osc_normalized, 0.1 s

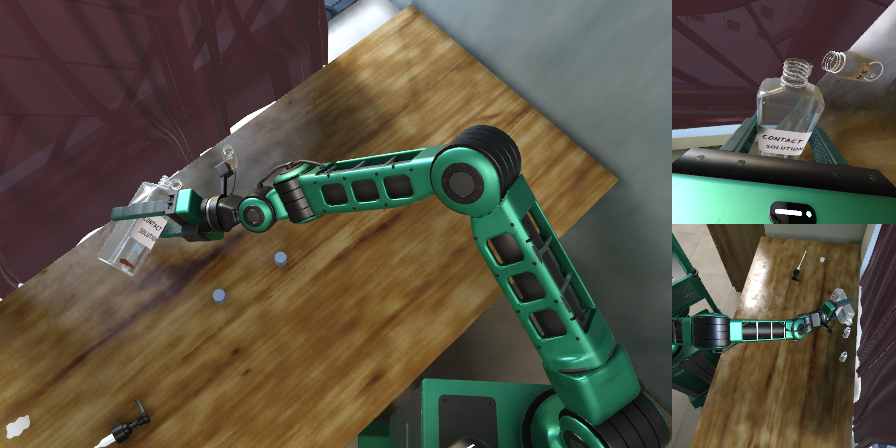R 609 764 83, 0 93 -37, -1 -37 -93, 76. Camera 144 405 1218, 40 -2 -92, 4 -100 4

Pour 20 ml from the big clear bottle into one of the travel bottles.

[0.001, -0.002, 0.002, 0.007, 0.024, -0.001, -0.10]
